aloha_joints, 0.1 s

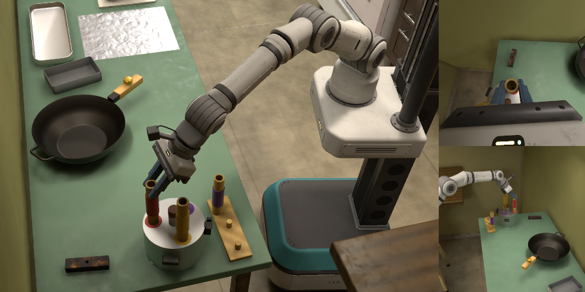R joints -45 49 53 -18 47 -149, 670 540 232, 53 21 -82, 38 -92 1, 26. Torso joints 511. Camera 600 1373 1250, -6 -69 -72, -100 4 5
[-0.787, 0.852, 0.932, -0.317, 0.812, -2.592, 0.23, 0.511]

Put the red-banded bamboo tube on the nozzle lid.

[-0.788, 0.851, 0.936, -0.320, 0.809, -2.591, 0.41, 0.511]
